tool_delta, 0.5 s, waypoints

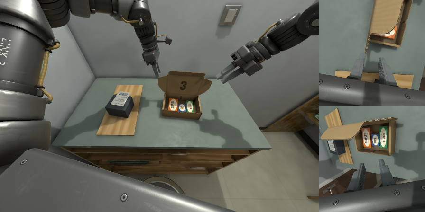R 272 271 392, -55 83 9, 84 55 4, 30. L -8 312 504, 25 97 -4, -14 0 -99, 30. Base. Head 14 49. Camera 532, 0 76 65, 100 0 0

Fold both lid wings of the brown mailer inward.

R549543515484481375500 L500500500500500500500 B500500499 E499500
